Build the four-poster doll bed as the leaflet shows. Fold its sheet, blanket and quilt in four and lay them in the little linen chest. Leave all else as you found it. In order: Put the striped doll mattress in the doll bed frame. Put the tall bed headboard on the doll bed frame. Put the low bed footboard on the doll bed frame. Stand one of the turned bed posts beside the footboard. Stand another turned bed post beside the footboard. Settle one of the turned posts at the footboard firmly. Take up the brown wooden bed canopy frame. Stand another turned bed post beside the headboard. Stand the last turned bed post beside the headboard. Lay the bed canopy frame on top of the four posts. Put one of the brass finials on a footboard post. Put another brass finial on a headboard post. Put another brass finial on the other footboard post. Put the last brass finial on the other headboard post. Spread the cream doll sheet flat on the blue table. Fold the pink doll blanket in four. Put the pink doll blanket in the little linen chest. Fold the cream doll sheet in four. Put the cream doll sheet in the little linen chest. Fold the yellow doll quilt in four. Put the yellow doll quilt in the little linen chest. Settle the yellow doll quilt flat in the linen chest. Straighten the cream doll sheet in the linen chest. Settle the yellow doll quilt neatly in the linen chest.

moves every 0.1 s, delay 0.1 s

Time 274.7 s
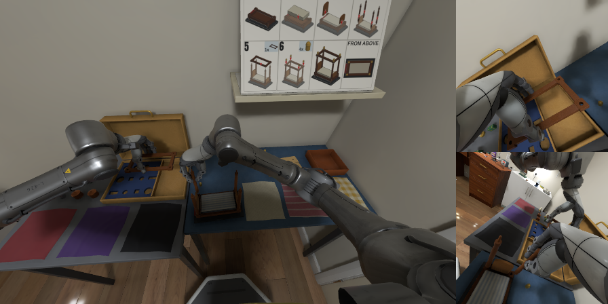C546 R469621333493599493400493504004t517539634i525559636m507560635r489546561e572613316 L423616352511599501505500400082t510500634i525402635m507401635r489402632e355588266 E496545

R501500497t499506498 Lt499488500
R501501496t499506498 Lt499488500r500502500
R501501496t499507498 Lt499488501r500502500
R501501496t499507498 Lt499488501
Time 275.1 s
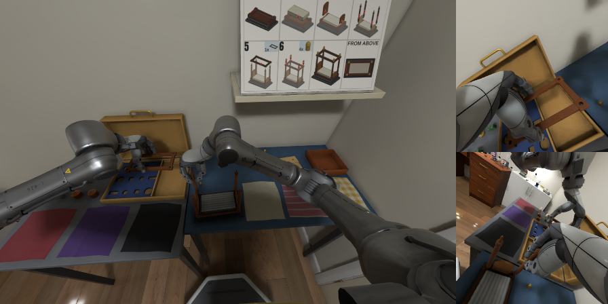C546 R469622332493599493400493504004t517539634i525559636m507560635r489546561e572613315 L423616352511599501505500400082t510500633i525402635m507401635r489402631e355588266 E496545

R501501496t499507498 Lt499488501
R501501496t499506498 Lt499487501
Rt499506498 Lt499488501
Rt499506498 Lt499488501
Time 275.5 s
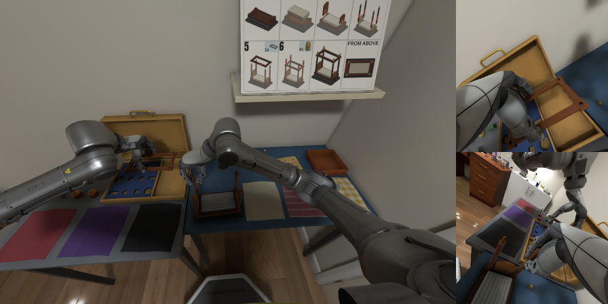C546 R469622331493599493400493504004t517539634i525559636m507560635r489546561e572614315 L423616352511599501505500400082t510500634i525402635m507401635r489402631e355588266 E496545

Rt499507498 Lt499488501
Rt499507498 Lt499487500
Rt499507498 Lt499487500
Rt499506498 Lt499488500
R502500499t499506498 Lt499488501
Rt499506498 Lt499488501
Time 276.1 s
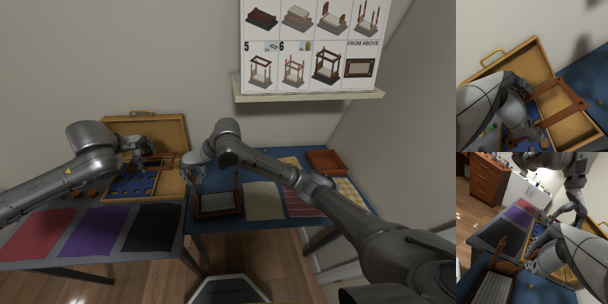C546 R469622331493599493400493504004t517539634i525559636m507560635r489546561e572614314 L423616352511599501505500400082t510500633i525402635m507401635r489401631e355588266 E496545

R501501499t499507498 Lt499488501
R501501499t499507498 Lt499488501
R501502499t499506498 Lt499488501
R501502499t498506498 Lt499488501
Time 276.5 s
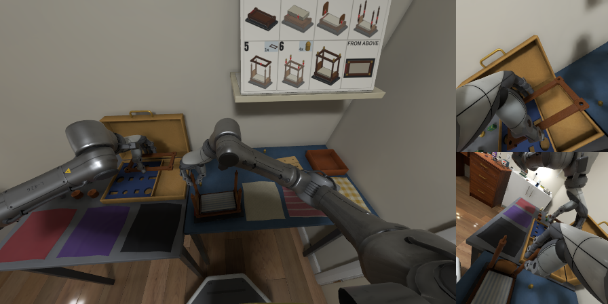C546 R469623331493599493400493504004t517539634i525559636m507560635r489546561e572614314 L423616352511599501505500400082t510500634i525402635m507401635r489401631e355588266 E496545

R501503499t498506498 Lt499488500
R501503499t498506498 Lt499488500
R501503499t498507498 Lt499488500
R501502499t498507498 Lt499488501
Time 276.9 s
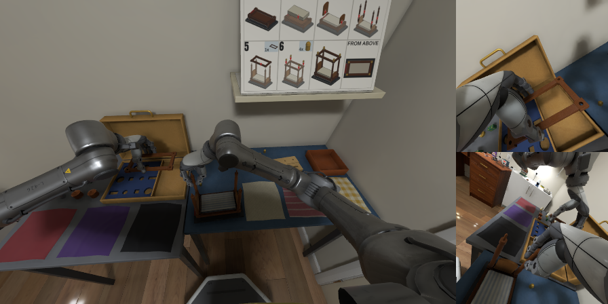C546 R469625331493599493400493504004t517539634i525559636m507560635r489546561e573615313 L423616352511599501505500400082t510500633i525402635m507401635r489401631e355588266 E496545

R501502499t498506498 Lt499488501
R502503499t498506498 Lt499488501
R502503499t498506498 Lt499488501
R502502500t498506498 Lt499488501i500507501
